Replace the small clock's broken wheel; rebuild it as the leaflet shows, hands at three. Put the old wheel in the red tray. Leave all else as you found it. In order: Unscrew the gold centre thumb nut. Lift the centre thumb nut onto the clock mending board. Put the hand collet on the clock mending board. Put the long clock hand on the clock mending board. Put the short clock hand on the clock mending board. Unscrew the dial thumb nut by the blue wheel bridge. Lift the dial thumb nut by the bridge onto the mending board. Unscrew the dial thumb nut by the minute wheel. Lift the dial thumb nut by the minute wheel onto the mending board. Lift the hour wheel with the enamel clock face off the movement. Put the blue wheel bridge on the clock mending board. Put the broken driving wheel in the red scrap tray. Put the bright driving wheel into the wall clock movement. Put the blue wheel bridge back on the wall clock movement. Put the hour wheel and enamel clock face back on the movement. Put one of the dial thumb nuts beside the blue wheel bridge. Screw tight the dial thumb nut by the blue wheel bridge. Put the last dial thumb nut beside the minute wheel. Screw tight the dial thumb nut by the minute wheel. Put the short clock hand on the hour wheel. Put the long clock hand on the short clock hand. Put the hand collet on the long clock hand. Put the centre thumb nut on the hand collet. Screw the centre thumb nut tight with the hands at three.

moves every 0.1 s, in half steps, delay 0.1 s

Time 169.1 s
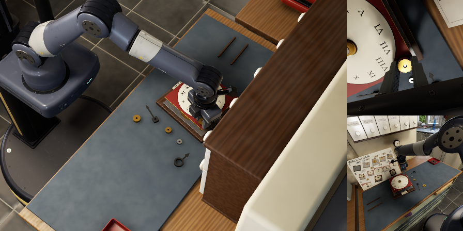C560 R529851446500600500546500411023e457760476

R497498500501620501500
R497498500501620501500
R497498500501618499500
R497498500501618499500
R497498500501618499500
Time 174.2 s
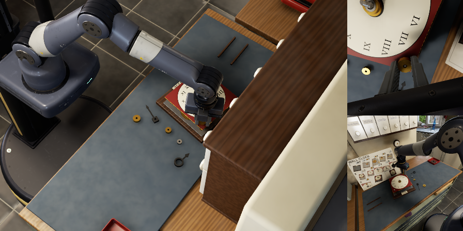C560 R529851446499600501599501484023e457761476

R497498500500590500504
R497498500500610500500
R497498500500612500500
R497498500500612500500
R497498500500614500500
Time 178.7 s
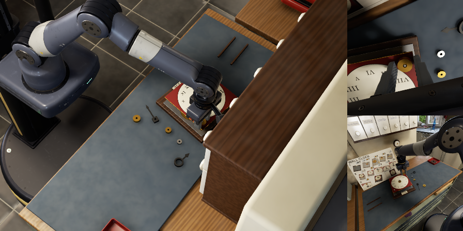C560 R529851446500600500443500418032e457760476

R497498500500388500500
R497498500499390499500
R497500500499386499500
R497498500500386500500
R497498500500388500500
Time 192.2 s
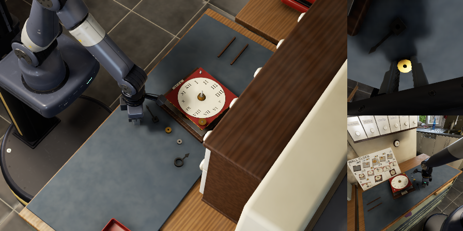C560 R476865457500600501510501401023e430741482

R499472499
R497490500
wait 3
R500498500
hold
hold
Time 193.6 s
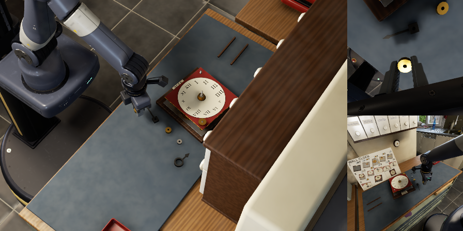C560 R479851459500600500555500416023e422738488

R575474552500406500500
R579490556500406500500
R580496557501404499500
R580500557501404499500
R580500557501406499500
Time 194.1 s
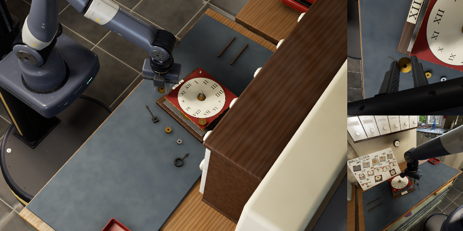C560 R499844473499600500600501491023e431740492

R580500557501406499500
R576498556501406499500
R576500556501406499500
R570504551500408497500
R550512535500420497500
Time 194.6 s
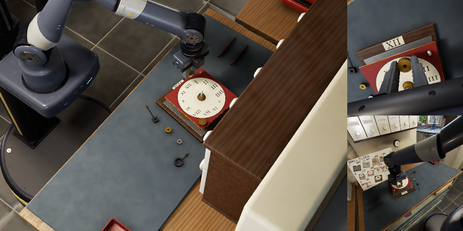C560 R521844489499600501569500573023e446748496

R528518520501436499500
R509514508501464499500
R501504501500488500500
hold
hold
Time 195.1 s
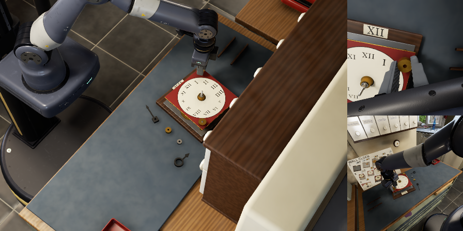C560 R529848494500600501528499596023e453753498

hold
R496500499
R496502499
R497504497
R499504499
R497504500
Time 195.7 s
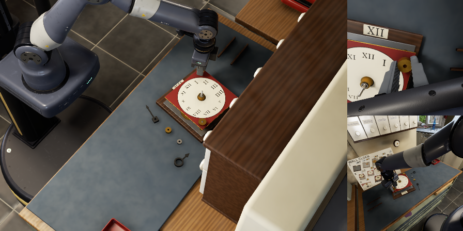C560 R529848494499600501528500596023e453753498

R497506500
R499506499
R499506499
R497504500
R496504499
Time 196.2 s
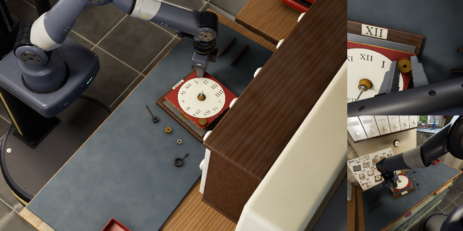C560 R529850494499600501528500596023e454754498

hold
hold
R497500500501548499500
R497500500501598499500
R497500500500618500500
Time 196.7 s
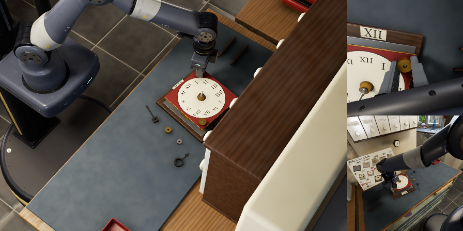C560 R529851494500600500532500595023e454754498

R496500499500618500500
R496500499501618499500
R496500499501618501500
R496500499501618501500
R497500500501618501500
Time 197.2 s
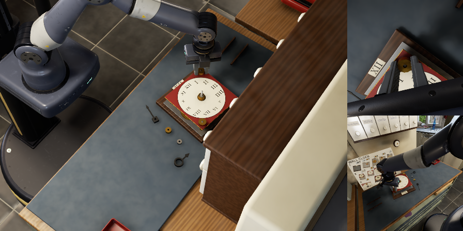C560 R529851494500600500599500514023e454753498

R496500502501620501500
R496500502501620499500
R496500502501618499500
R496500502501618501500
R496500502501618501500
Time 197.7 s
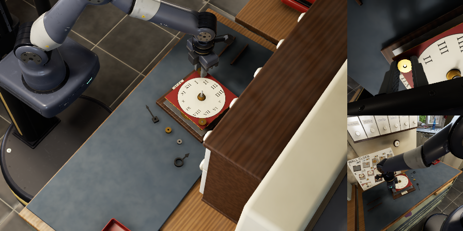C560 R529851494500600500546500411023e454753498

R496500502503616500500
R496500502503618500500
R496500502503620500500
R499500501503618500500
R499500501503618500500
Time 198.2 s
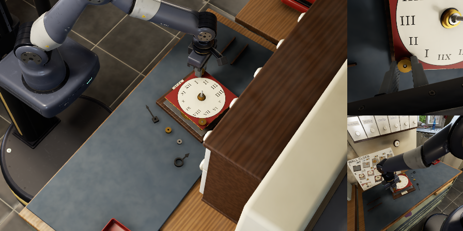C560 R529851494500600500440500420023e454753498

R499498501503618500500
R499498501501618501500
R499498501500618500500
R497498500501618499500
R497498500501620499500
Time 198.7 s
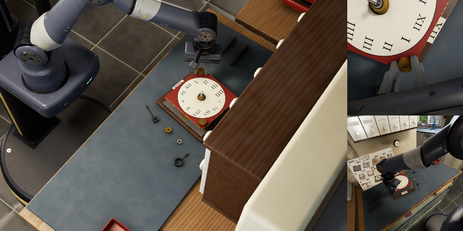C560 R529851494500600500402500519023e454754498

R497498500500618500500
R497500500500618500500
R497500500500610500500
R497498500501568499500
R497498500501526499500
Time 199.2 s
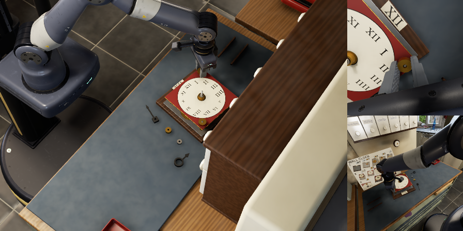C560 R529851494500600500472500596023e454754498

hold
hold
R497500500501500501510
R497500500501500501509
hold
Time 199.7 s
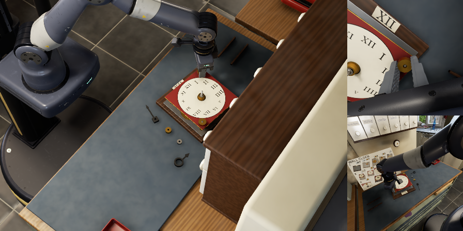C560 R529851494500600500483500599023e454754498

hold
R499496499499492499500
R499498499499452499500
R497498500500408500500
R497498500500390500500
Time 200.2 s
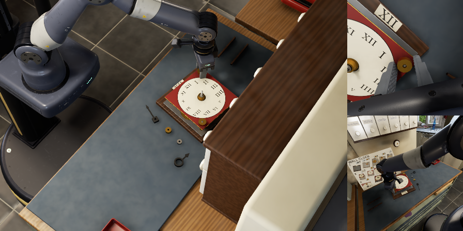C560 R529851495500600500468500595032e454754498

R499498499501388499500
R497498497500386500500
R497498497500388500500
R497498500500386500500
R497498500499388499500
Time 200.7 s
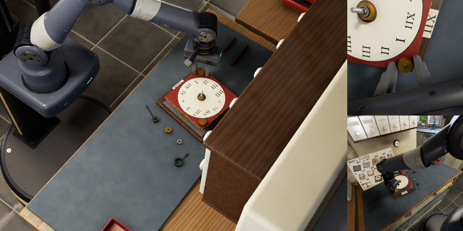C560 R529851494500600501402500518032e454754498

R497498500499388499500
R497498500500388500500
R497500497500386500500
R497500497500388500500
R497498500500390500500
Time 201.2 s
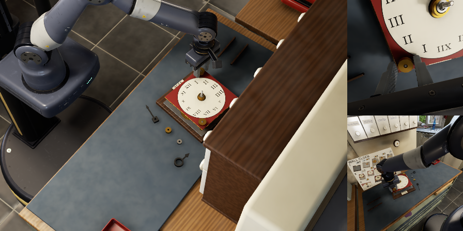C560 R529851495500600500429500430032e454754498

R497498500500386500500
R499498499500386500500
R499498499499388499500
R497498500499388499500
R496498499500388500500
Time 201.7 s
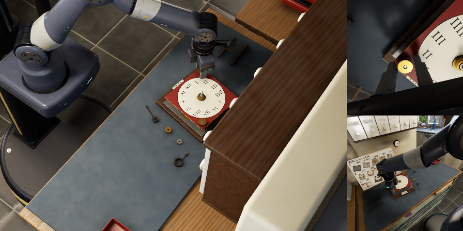C560 R529851494500600501528501404032e454754498

R497498497500386500500
R499498499500388500500
R497498500499390499500
R497498500499396499486
R497498500500432500500
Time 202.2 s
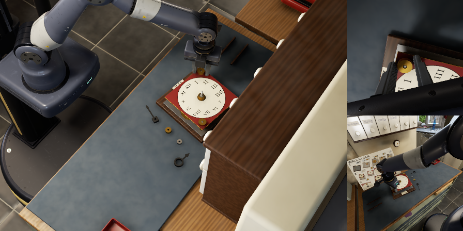C560 R529851494500600500599500487032e454754498

hold
hold
R499500499500508500500
R499500499500548500493
R499500499501590499504
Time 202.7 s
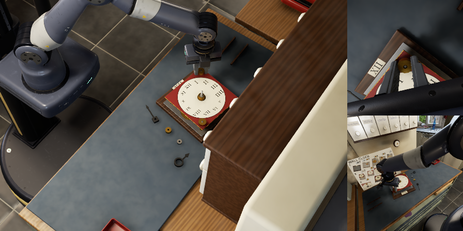C560 R529851494500600500599500515023e454754498

R497498497500608500500
R497498497500612500500
R496498499500612500500
R496498499500614500500
R496498499500614500500
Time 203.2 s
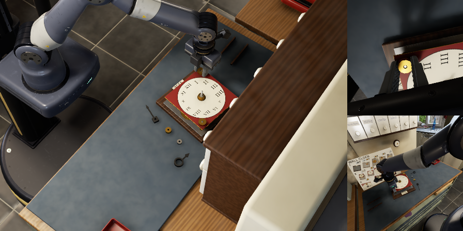C560 R529851494500600500576500435023e454754498

R496498499501614501500
R496498499503614500500
R496498499501612499500
R497498500501614501500
R496498502501612501500
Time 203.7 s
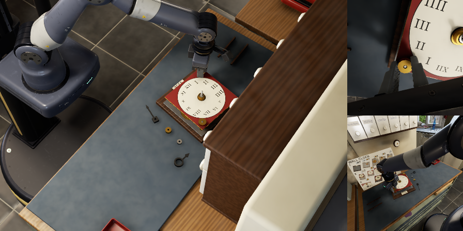C560 R529851494500600500479500402023e454753498

R496498502500614500500
R496498502500612500500
R497498500501612499500
R497498500501614499500
R497498500503614500500
